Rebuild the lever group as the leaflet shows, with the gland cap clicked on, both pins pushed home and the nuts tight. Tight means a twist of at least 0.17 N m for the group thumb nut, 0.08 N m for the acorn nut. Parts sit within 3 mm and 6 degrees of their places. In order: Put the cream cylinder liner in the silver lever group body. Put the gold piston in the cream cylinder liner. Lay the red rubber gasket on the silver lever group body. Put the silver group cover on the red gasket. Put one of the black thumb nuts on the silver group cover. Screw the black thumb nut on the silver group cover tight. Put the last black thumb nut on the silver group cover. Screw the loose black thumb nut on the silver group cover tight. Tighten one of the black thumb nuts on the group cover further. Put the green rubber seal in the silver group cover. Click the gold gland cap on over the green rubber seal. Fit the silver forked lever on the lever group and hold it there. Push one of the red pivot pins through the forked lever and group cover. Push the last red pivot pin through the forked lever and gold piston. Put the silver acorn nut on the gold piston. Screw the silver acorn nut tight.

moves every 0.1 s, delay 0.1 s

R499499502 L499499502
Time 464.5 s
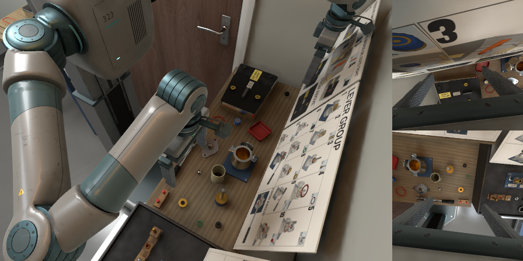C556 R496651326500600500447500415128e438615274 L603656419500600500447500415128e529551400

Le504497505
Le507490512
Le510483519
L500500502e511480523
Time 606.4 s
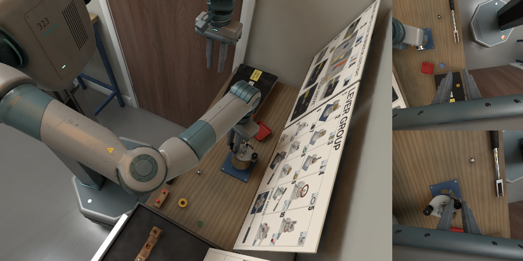C556 R535699367500600500445500583021e471630310 L518649414500600500412500547028e510561496

R499498499500574500500
R499498499500574500500
R499498499500574500500
R499498499500574500500
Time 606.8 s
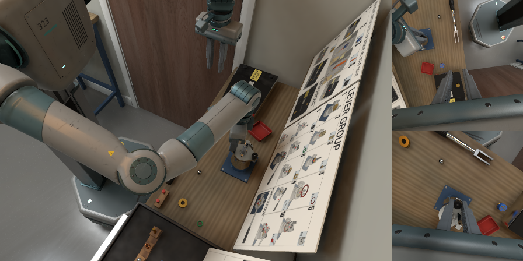C556 R535699367500600500524500597021e469634312 L518649414500600500412500548028e510561496

R499498499500574500500e496518511
R499498499500574500500
R499498499500574500500
R499498499500574500500
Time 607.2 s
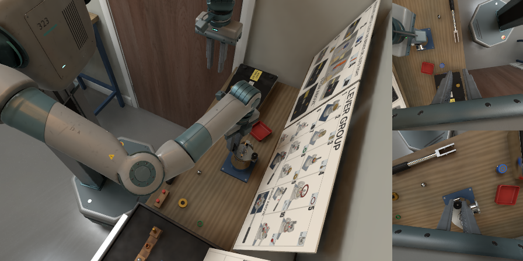C556 R535699367500600500588500548021e468640314 L518649414500600500412500547028e510561496

R499498499500574500500
R499498499500575500500
R499498499500571500500
R499498499500551500500
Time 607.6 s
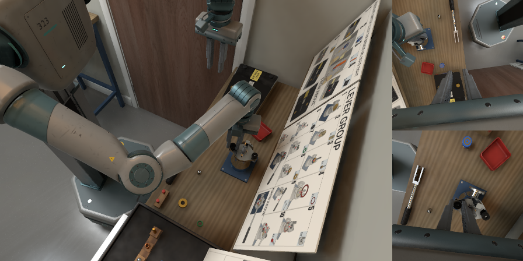C556 R535699367500600500595500468021e466646318 L518649414500600500412500547028e510561496

R499498499500529500500
hold
hold
hold
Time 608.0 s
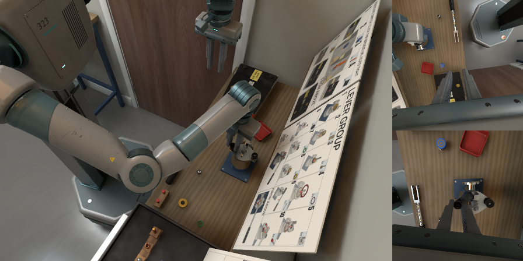C556 R535699367500600500577500437021e465649320 L517649414500600500412500548028e510561496

hold
R499498499500499500515
R499498499500499500507
hold
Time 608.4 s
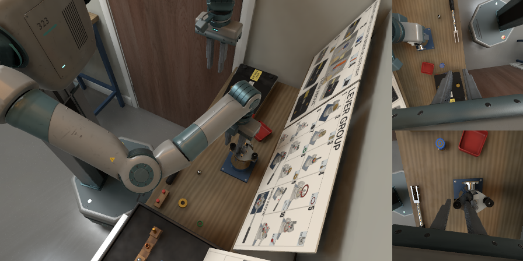C556 R535699367500600500577500436036e465649320 L518649414500600500412500548028e510561496

hold
R498499500500487500500
R498499500500465500500
R498499500500444500500
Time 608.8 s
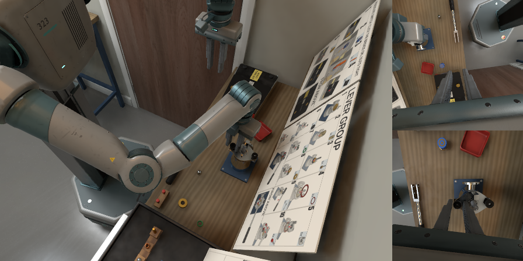C556 R535699367500600500581500442028e465649320 L517649414500600500412500548028e511561496

R499499500500432500500
R499499499500428500500
R499499500500427500500e505483491
R498499500500426500500
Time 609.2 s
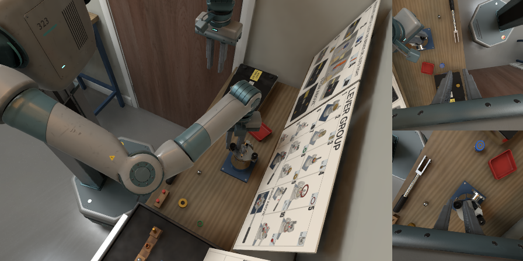C556 R535699367500600500599500511028e467643317 L517649414500600500412500548028e510561496

R498499500501426500500
R499499499501426500500
R499499499501426500500
R499499499500426500500
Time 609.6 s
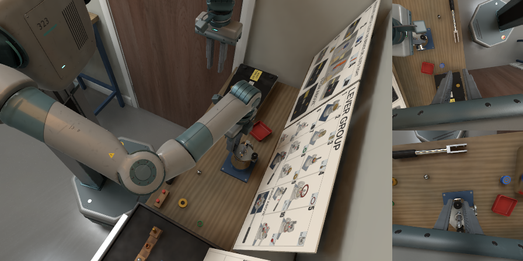C556 R535699367500600500559500581028e469638314 L517649414500600500412500548028e510561496

R498499500500426500500
R498498500500426500500
R498499500501426500500
R499498499501426500500
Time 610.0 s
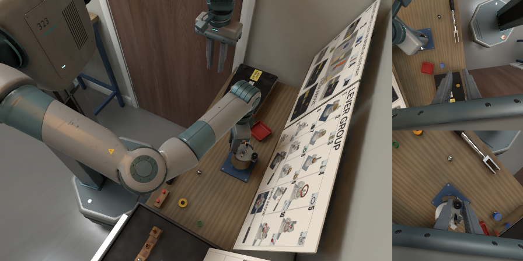C556 R535699367500600499480501598028e470632312 L518649414500600500412500547028e510561496

R499499499501426500500
R499498499500426500500e503490499
R498499500500426500500
R499499500500426500500
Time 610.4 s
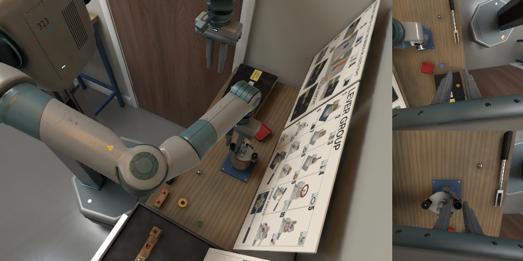C556 R535699367500600500414500551028e471628310 L517649414500600500412500548028e510561496

R499499500500426500500
R499499500500426500500
R499499499500426500500
R498498500500426500500
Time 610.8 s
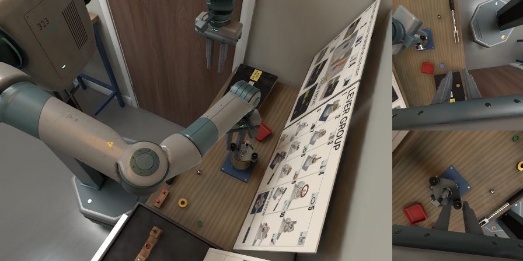C556 R535699367500600499404500471028e472624310 L517649414500600500412500548028e510561496

R498499499500426500500
R499498500500426500500
R499499500500426500500
R499499500500426500500
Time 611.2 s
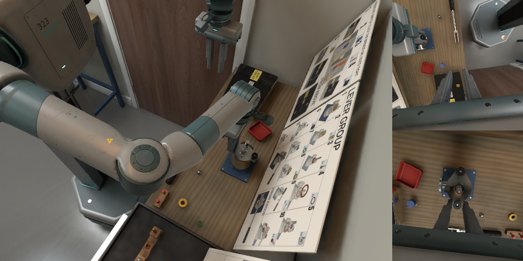C556 R535699367500600500457500410028e473620309 L517649414500600500412500548028e510561496

R498499500500426500500
R499499499500438500500
R498499499500460500500
hold
